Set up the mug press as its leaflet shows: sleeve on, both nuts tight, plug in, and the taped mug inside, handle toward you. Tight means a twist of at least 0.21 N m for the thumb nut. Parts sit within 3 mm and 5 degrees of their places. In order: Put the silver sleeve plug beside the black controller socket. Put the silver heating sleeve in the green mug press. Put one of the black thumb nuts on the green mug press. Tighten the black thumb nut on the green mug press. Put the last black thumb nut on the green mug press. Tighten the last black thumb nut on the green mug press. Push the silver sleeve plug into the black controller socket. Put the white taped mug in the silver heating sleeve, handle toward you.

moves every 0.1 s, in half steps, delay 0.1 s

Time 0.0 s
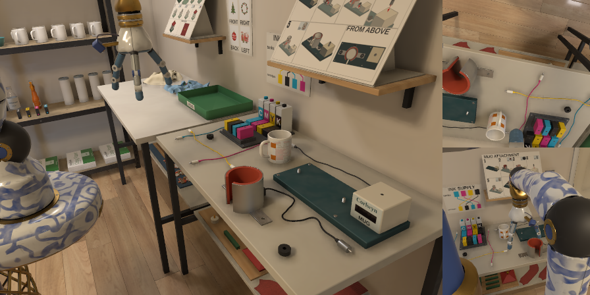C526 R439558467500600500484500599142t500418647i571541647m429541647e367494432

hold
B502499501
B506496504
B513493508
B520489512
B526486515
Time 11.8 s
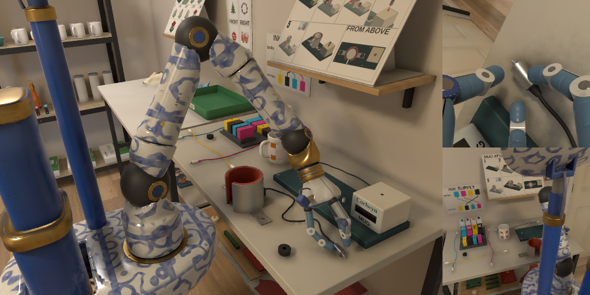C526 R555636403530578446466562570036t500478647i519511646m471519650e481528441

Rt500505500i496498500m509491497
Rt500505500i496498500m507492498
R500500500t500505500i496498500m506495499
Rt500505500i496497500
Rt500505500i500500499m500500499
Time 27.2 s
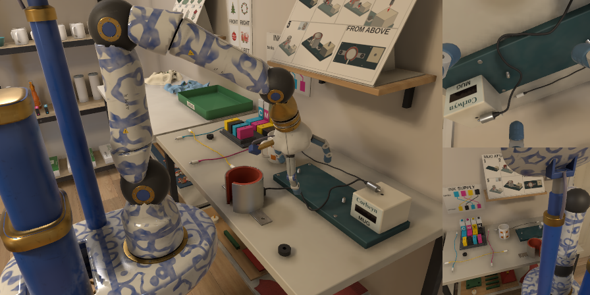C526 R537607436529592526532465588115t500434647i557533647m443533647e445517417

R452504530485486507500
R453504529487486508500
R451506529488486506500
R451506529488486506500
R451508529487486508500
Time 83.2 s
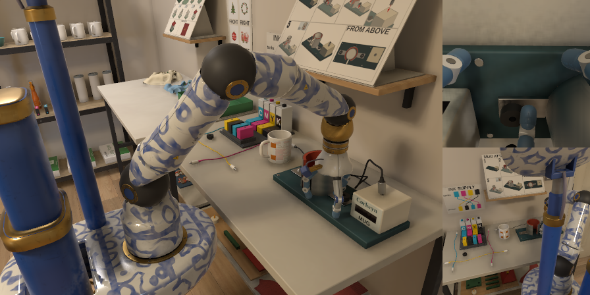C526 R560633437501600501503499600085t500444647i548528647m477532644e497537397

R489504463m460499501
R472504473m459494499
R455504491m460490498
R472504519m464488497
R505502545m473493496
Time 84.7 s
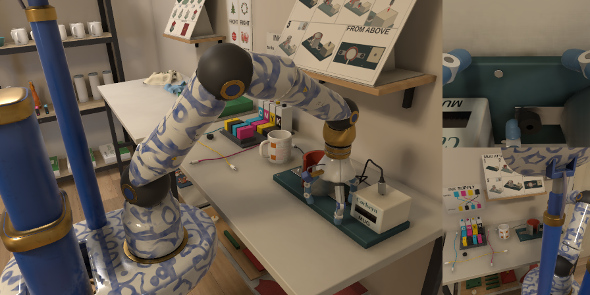C526 R557633431501600500505500600101t500444647i548528647m443527646e493535395

R459500530m510499501
R498498555m508502500
R530500545m502502500
R539502517
R539502493m494504500
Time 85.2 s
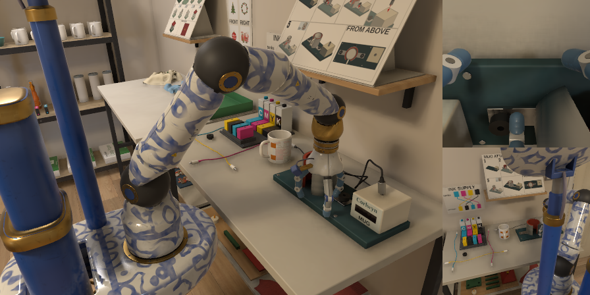C526 R556633440501600500504500600093t500444647i548528647m457527647e494534399

R533502481m491502500
R523502477m484501500
R515502474m478499501
R513502475m473496501
R513500478m469492500
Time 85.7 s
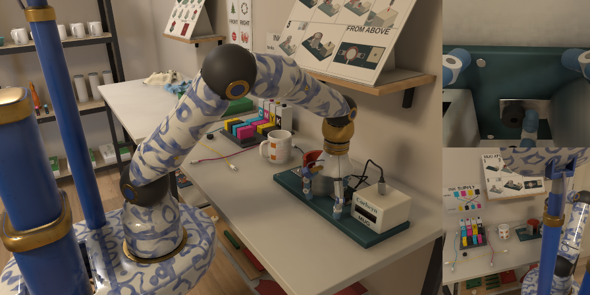C526 R560633437500600501502499600091t500444647i548528647m470538645e497537397

R514500480m466489500
Rm464487499
Rm462485498
R513502485m460484497
Rm458482497
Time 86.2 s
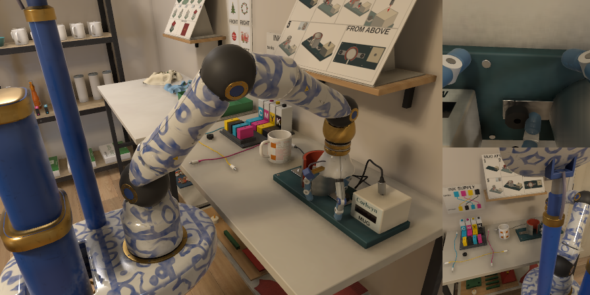C526 R560633436500600501500499600095t500444647i548528647m468543645e497537396

Rm456481496
Rm455479495
R517502485m453477494
R528502481m452475493
R532502488m451473493
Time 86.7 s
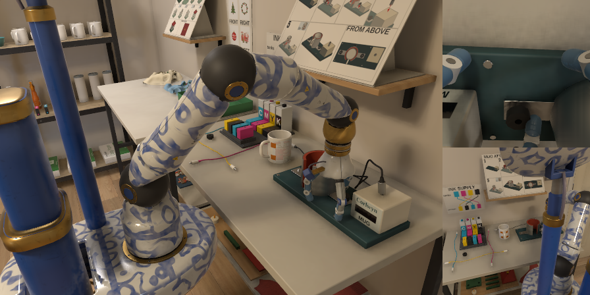C526 R560633435500600501499499600096t500444647i548528647m466545644e497537396

R529502508m449471492
R506500531m494490499e515508510
R487498537m523506506e505500511
R485500526m528506507
Rm522505504
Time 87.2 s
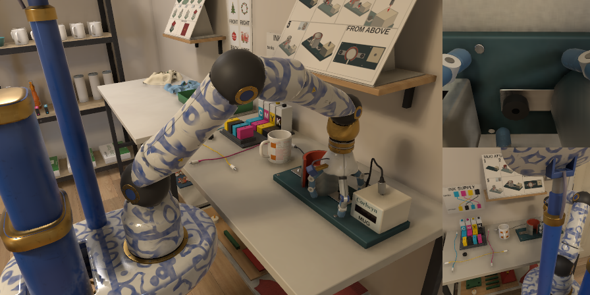C526 R563633439500600500504500600105t500444647i548528647m434523644e501539398

R498498503m512503502
hold
hold
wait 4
R501500503
hold
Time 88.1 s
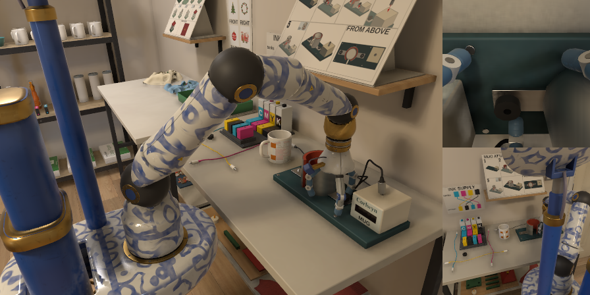C526 R562633441501600500504500600096t500444647i548528647m451528647e500539399

hold
hold
R494500491
R489500485500502500500
R488500486500510500500
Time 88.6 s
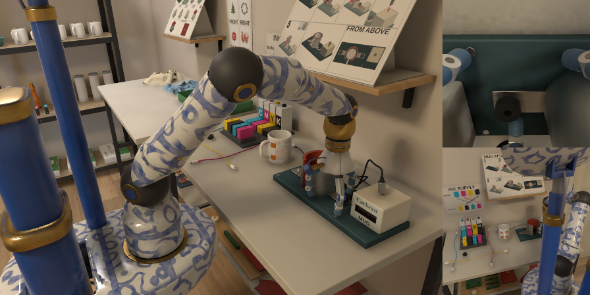C526 R562633440501600500505500600096t500444647i548528647m451528647e500539399

R487500491500518500500
R487500494499524502500m503497500
R486500495501524503500m504494500
R490500498502522501500m507491500
R491500496500522500500m509489501
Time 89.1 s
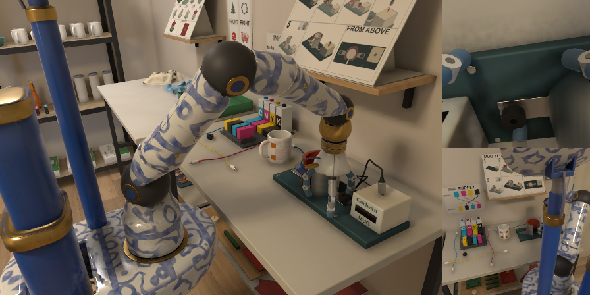C526 R559634439500600501521499598103t500444647i548528647m446538646e497536399

R492500494499518502500m510484501
R493498493499514502500m511481501
R492498490m512478501
R494500488m513476500
R495500487m515473500
Rm516471500
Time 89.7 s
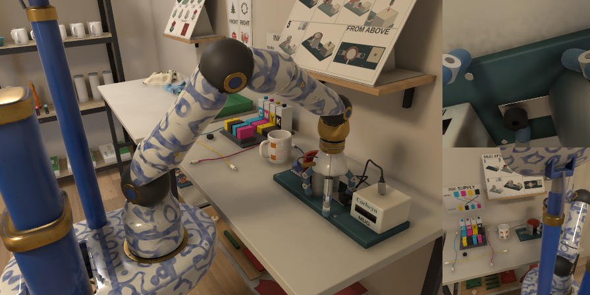C526 R558634440500600501530499595104t500444647i548528647m446541645e496535400

R494498484m517469499
Rm518468499
Rm519465498
R494500484m520464497
Rm521462497
Rm522460496
Rm522459495
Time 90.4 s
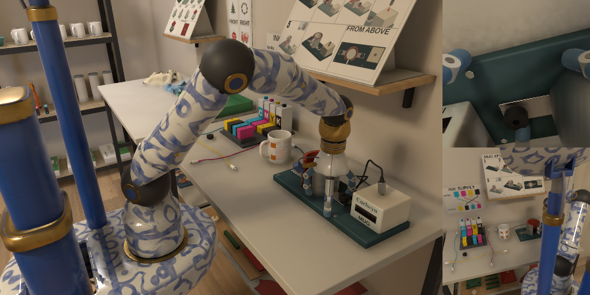C526 R559634439501600501528499596102t500444647i548528647m448540645e496535400

Rm523457494
Rm524456493
Rm524455493
Rm525454492
Rm525453492
Rm525452491
R490500476497504501500m525450490
R491500474497498501500m525449490
R491498474499494502500m525448489
R491498474499494502500m525447489
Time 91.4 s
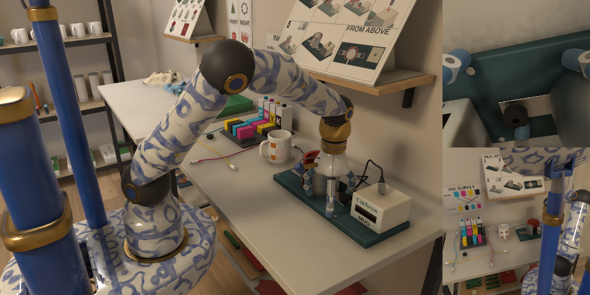C526 R559634439501600501523499597101t500444647i548528647m449538646e496535399

R492500473499496502500
R492500473497496501500m525447488
hold
hold
R489498478498508503500
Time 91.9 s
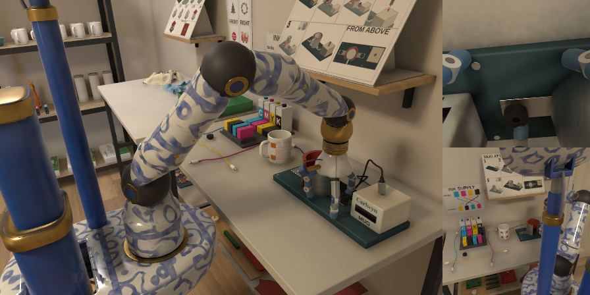C526 R560634438501600501514499599101t500444647i548528647m449537646e496536398

Rm526449489
hold
R489500478
hold
R491500474499502502500
R492500473497498501500
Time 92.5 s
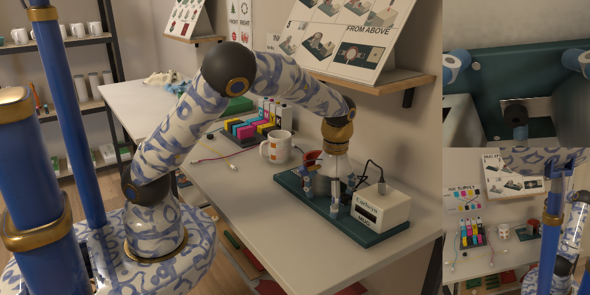C526 R560633438501600501514499599101t500444647i548528647m448537646e497536398

R493500471497496501500
R495500472497496501500
R495500472499494502500
R495500472499496502500
R494500474497500501500m526450488
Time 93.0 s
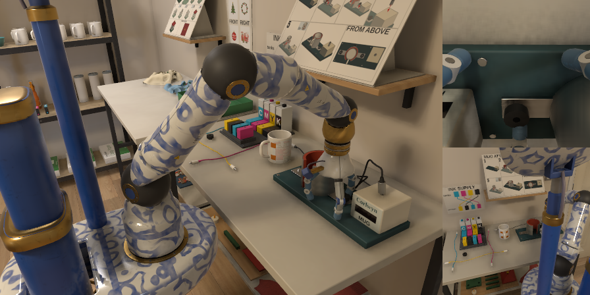C526 R561634437501600501502499600101t500444647i548528647m448535646e497537397

Rm526450488
hold
Rm527450488
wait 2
R494500474498506503500
R495500472498502503500
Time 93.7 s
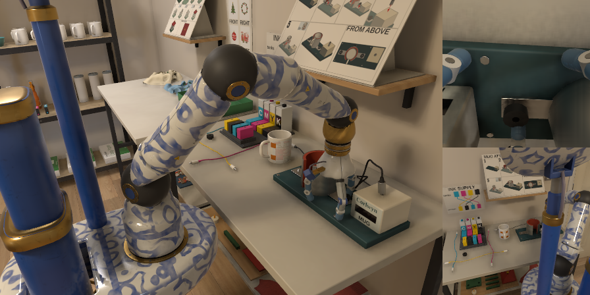C526 R561634437501600501498499600101t500444647i548528647m447534646e497537396

R495500472499502502500
R495500472497502501500
R494500474497504501500
hold
hold
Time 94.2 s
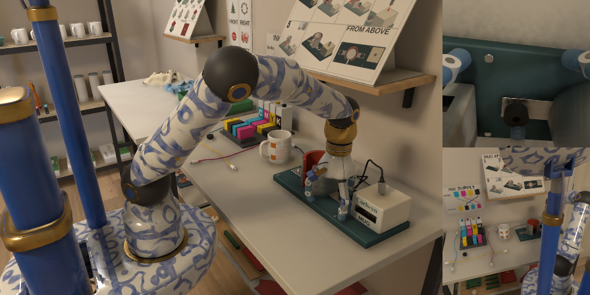C526 R561634436501600501492499600101t500444647i548528647m446533646e497538395

R494500474499506502500
R495500472497502501500
R496500471497502501500
R498500472497502501500
hold
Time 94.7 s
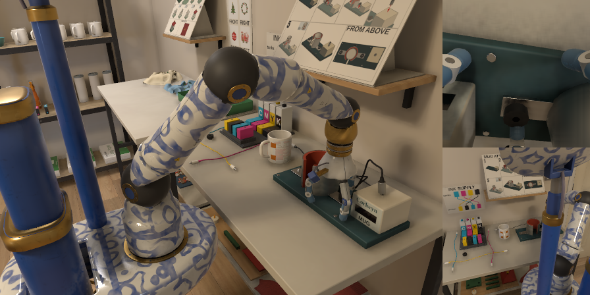C526 R562634436501600501488499599101t500444647i548528647m446533646e498538395

hold
hold
R497498473499506502500
R498498472499502502500
R498500472497502501500
R498500472497502501500
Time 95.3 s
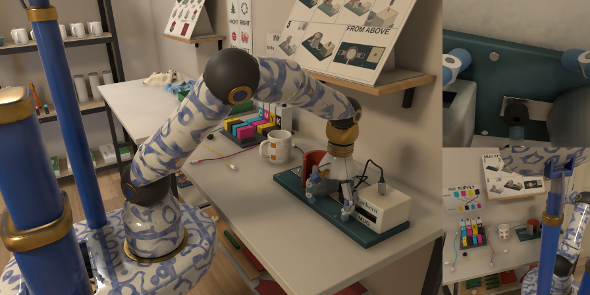C526 R562634435501600502484498599101t500444647i548528647m446532646e498538394

R498498472497502501500
R498500472497502501500
R498500472
hold
hold
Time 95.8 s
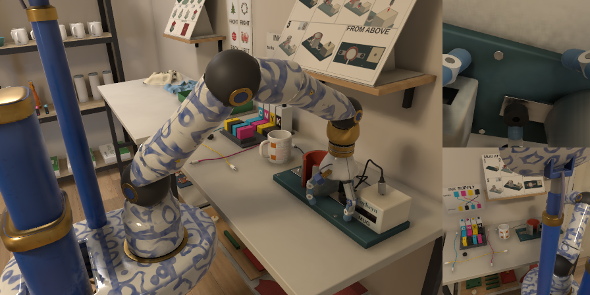C526 R562634435501600501478499597101t500444647i548528647m445531646e498539394

Rm529454488
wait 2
R499500484499518502500
R498500496499528502500e503500507
R502500501497532501500m529456488
R505500503497528501500
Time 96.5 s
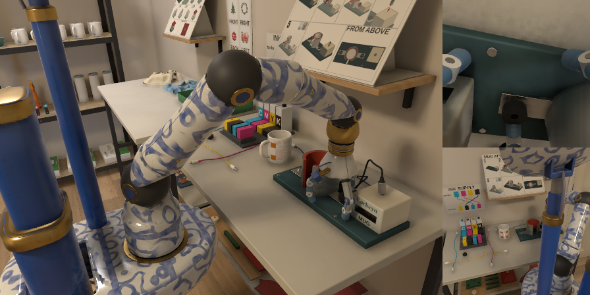C526 R563634436501600501486499599096t500444647i548528647m448519646e499539395

R507494517500518500500m506498499
R511490520m483526509
R506482512m478532509
R499476504500504500500t500502500i498498500m504519506
R484474506501508498500t500508500i493496500m511511502
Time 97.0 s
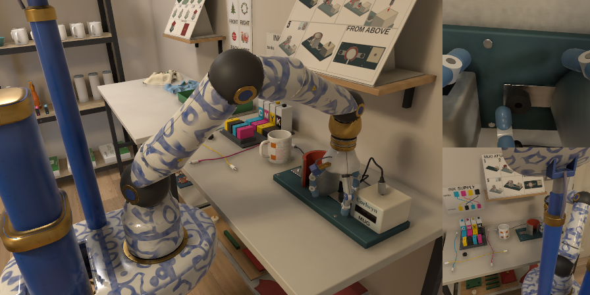C526 R564631438501600500498500600089t500444647i548528647m456512646e500539397

R466474503503516499500t500513500i490494500m514500500
R438472505504530498500t500512500i490494500m499504499
R416472512505542496500t500512500i490494500
R401474519507548497500t500512500i490494500
R399482527506546502500t500512500i489494500
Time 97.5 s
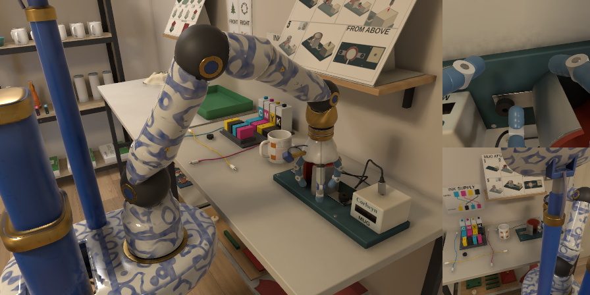C526 R549624441504600503523496597066t500459647i536521647m465520646e486529401

R405488541505538503500t500503499i495497499m506496499
R414492557503532502500t500513496i482490494m523486494
R424496571503524502500t500502500i497498500m503498500
R429500582502518504500t500502501i499499501m502499501
R434502591501512506500t500501501i499499501m501499501
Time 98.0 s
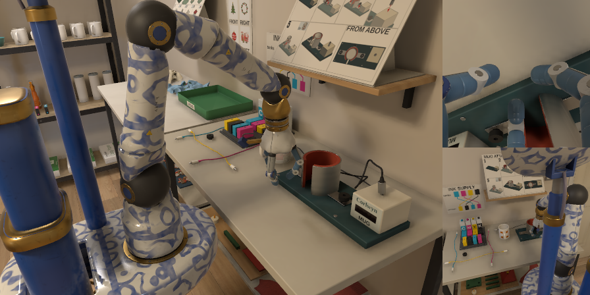C526 R526622454506600504552493585038t500472645i522513645m475514645e463519415

R441502595501510506500t500513495i484491493m518490493e513502506
R445502600501508503500t500499500i501501500m502499500e533506501
R448504600501506503500m497502502
R450506604501506503500i511506504
R452506603501506503500
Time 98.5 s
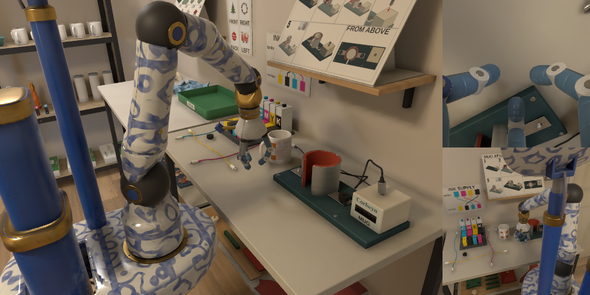C526 R511623479504600503559495580038t500472646i522513645m477513645e467519419

R454506602501504503500
R454506602501504503500
R454508605501506503500e555532560
R456508606501506503500e548536568
R458508602502506501500e536538574
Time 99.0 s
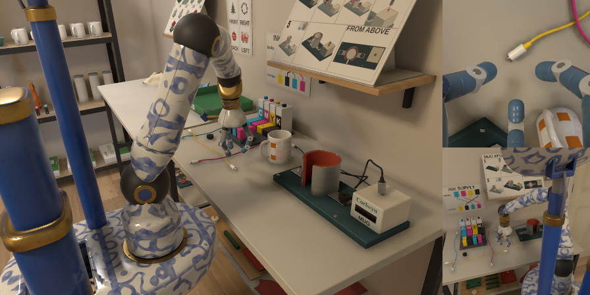C526 R498625506503600501563497577043t500470646i526515646m475515647e482526431

R457508604502506501500
R458510602502506501500
R460510604500506500500
R461508605500506500500
R462508603502506501500
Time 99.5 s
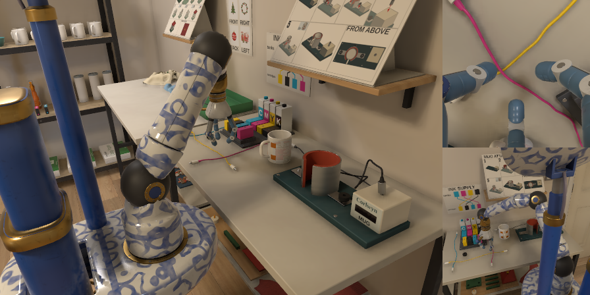C526 R487627534502600500568499573043t500470646i526515646m475515647e488537454

R464510604502508501500e487562589
R464510604502508501500e480568588
R468510602500506500500e467574586
R469508598501506498500e456578584
R477508579503504499500e456568567
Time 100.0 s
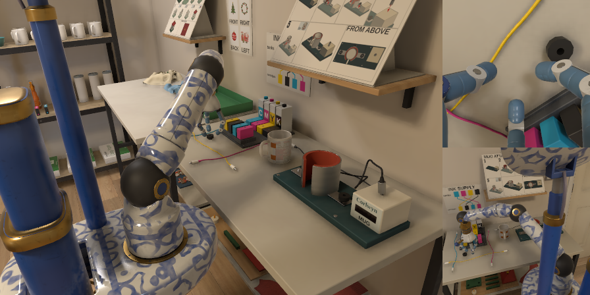C526 R476629563500600499573500568043t500470646i526515646m475515647e480559483

R487506554503502499500
R495502528
hold
R502498501
hold
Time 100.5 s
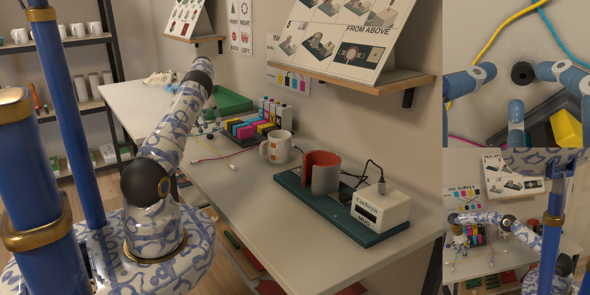C526 R474630571500600500574500568043t500470646i526515646m475515647e474567489

R502500501t500502500i498499500m501499500
R508510503t500503499i496498499m504498499
R513520506t500502500i498499500m501499500
R514526507t500502500i497499499m503498499
R510530507t500505499i494497498m507496498
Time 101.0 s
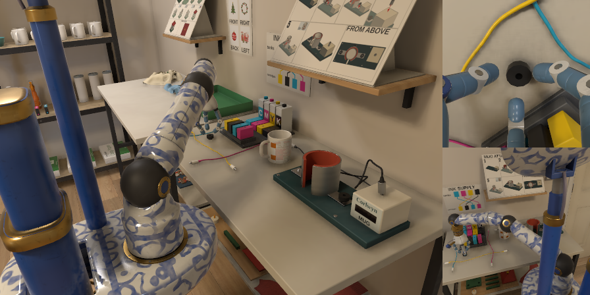C526 R475633572500600500574500568038t500472646i523513646m477513646e475568490

R505530503t500503500i497498500m504498500
R502526501t500508501i493496501m507496501
R501516498t500503501i500500501m499500501
Rt500503499i496498499m504498499
Rt500506497i492495496m508495496
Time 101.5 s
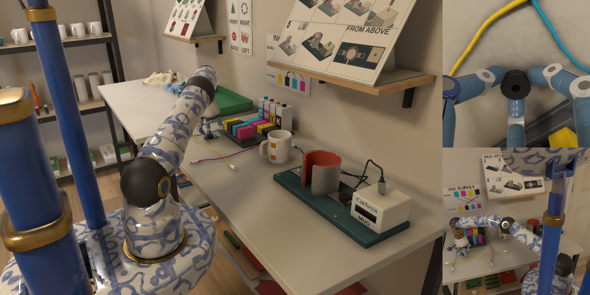C526 R476639572500600500574499568027t500478647i519511646m482511647e476571491

R502500501t500507496i490494495m511494494
Ri491495496m510494495
R500500500t500507497
Ri491496496
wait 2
Rt500504499i494498498m506497498
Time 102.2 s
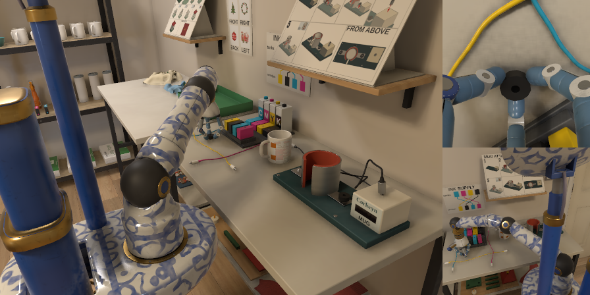C526 R476639572500600500574499568024t500479645i517510645m483510645e476571491

hold
hold
R504482491m507496497
R510466478
R523458453501498498500
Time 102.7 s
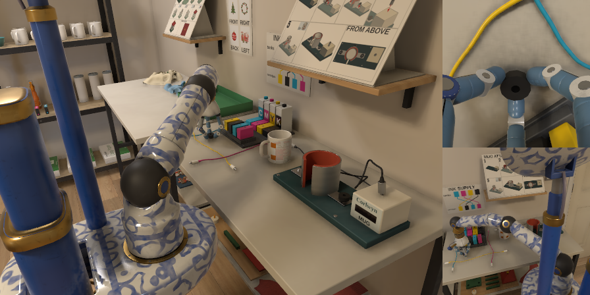C526 R477637571501600500574499568025t500479646i517510646m483510646e476570490

R536460430501494498500
R547462415499494497500e550424421
R551464413498492499500t500506498i492496497m509495496
R554464416498492499500t500507497i491495496
R558464413498492499500m510494495
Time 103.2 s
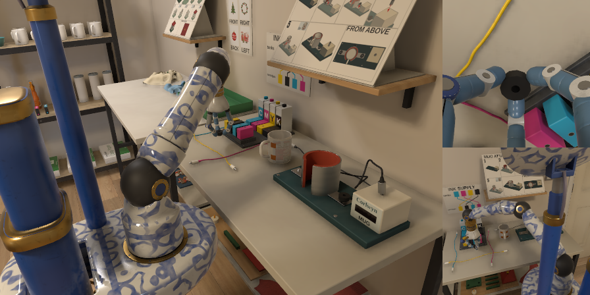C526 R488627552503600501570497572024t500479646i517510646m483510646e487552473

R558466416500490500500
R561468416498490499500
R560472417498490499500
R562474419498490499500e511470428
R563476417498492499500e510476429
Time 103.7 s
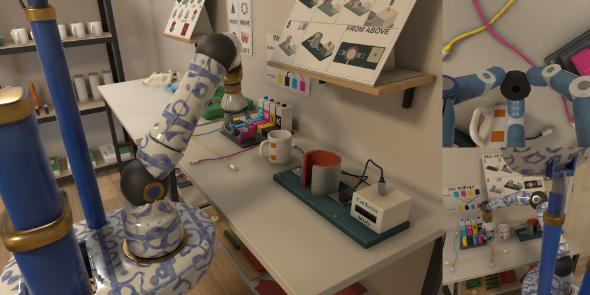C526 R504619530504600502563495577024t500480646i517510646m483510646e491538453

R565480416498492499500
R566486419498490499500
R568492420498490499500
R570502420498492499500
R572510421498490499500
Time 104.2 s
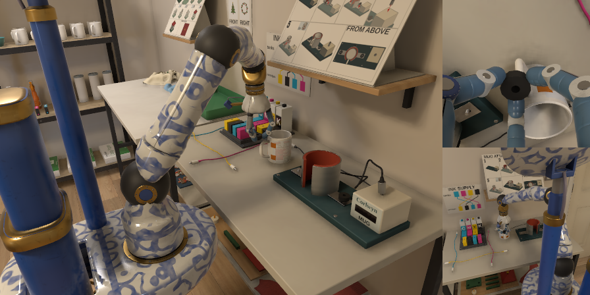C526 R521616509505600502557495582024t500480646i517510646m483510646e492532435

R573518427499490497500
R575524430499490497500e523510460
R570528434499490497500e528516463
R567530439498492499500
R551524451498494499500
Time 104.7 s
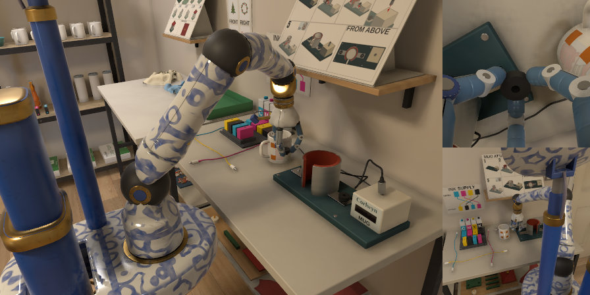C526 R541622490506600503549495587024t500480646i517510646m483510646e496533423

R537518465499496497500
R520508482499498497500
hold
hold
hold
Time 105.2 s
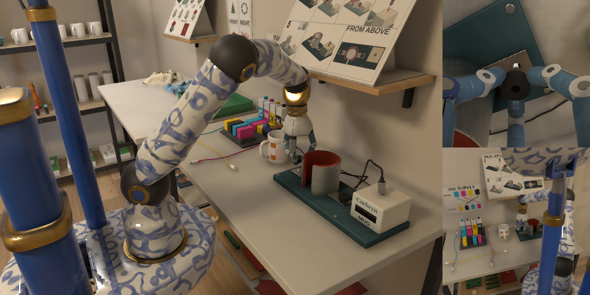C526 R548625484507600502546495589024t500480646i517510646m483510646e500536420

R502510501
R504522501
R506526502
R506522502
R503516502
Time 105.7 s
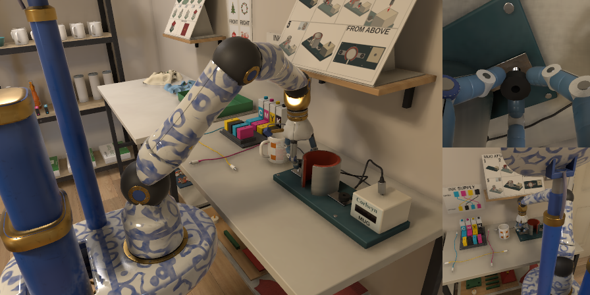C526 R549630484507600502546495588024t500480646i517510646m483510646e502538421

R500510500
hold
R499504502
R499502502
R498502499
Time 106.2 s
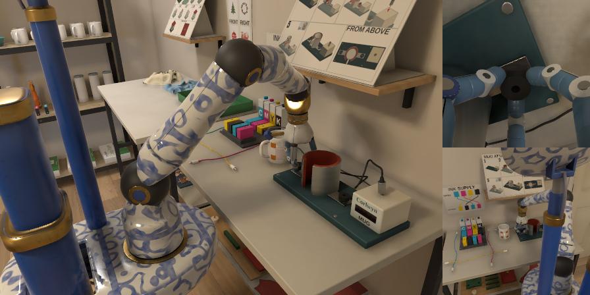C526 R549631485507600502546495588024t500480646i517510646m483510646e502538421

R499502497t500505498i492497496m509496496
R502502497t500504499i494498498m507497497
R503500499
R502500501m507496497
R501500503
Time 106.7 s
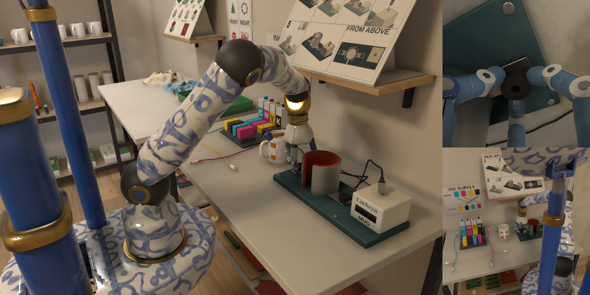C526 R549632484507600502546495588025t500479646i518510646m483510646e503538421

R501502503
R499502502
R498502499
Rt500505498i492497497m509495496
Rt500504498i494498497m508496496
